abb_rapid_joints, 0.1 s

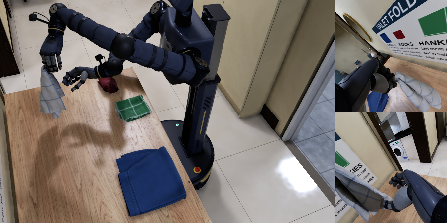R joints 43 6 -60 110 -27 -101 136, 580 17 1002, 81 42 -41, 46 -89 0, 50, tips 15 14 124, 21 79 125, 4 80 125, -13 79 122, -28 82 109. L joints 119 -1 -108 56 76 -113 106, 638 89 1171, 10 22 -97, -42 -88 -24, 0, tips 15 -35 125, 22 -49 125, 2 -47 126, -12 -46 122, -28 -48 109. Torso joints 654. Base. Camera 552 1165 2046, -25 -62 -74, -95 31 6
T_ROB_R: MoveAbsJ [43.4,5.5,-60.0,110.2,-26.8,-101.1,135.7], vmax, fine, tool0;
T_ROB_R: g_MoveTo 50.0;
T_ROB_R: Set_thumb [14.6,14.2,124.5];
T_ROB_R: Set_index [20.9,78.8,124.9];
T_ROB_R: Set_middle [4.1,79.6,125.2];
T_ROB_R: Set_ring [-12.8,79.5,121.8];
T_ROB_R: Set_little [-27.9,82.3,109.1];
T_ROB_L: MoveAbsJ [119.3,-1.3,-108.2,55.7,76.0,-112.6,106.2], vmax, fine, tool0;
T_ROB_L: g_MoveTo 0.0;
T_ROB_L: Set_thumb [14.5,-34.7,125.1];
T_ROB_L: Set_index [22.0,-48.9,125.2];
T_ROB_L: Set_middle [2.1,-47.4,126.0];
T_ROB_L: Set_ring [-12.5,-46.4,121.8];
T_ROB_L: Set_little [-27.9,-48.5,109.0];
Set_torso [654.2];
Set_base [0.0,0.0,0.0];

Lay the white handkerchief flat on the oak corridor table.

T_ROB_R: MoveAbsJ [44.0,3.7,-59.6,103.9,-27.1,-97.0,137.3], vmax, fine, tool0;
T_ROB_R: g_MoveTo 49.8;
T_ROB_R: Set_thumb [14.5,14.4,124.4];
T_ROB_R: Set_ring [-12.8,79.6,121.8];
T_ROB_R: Set_little [-27.6,82.2,108.9];
T_ROB_L: Set_thumb [19.0,-70.7,108.5];
T_ROB_L: Set_index [18.3,-29.8,116.2];
T_ROB_L: Set_middle [5.5,-37.6,120.3];
T_ROB_L: Set_little [-27.8,-48.4,108.9];
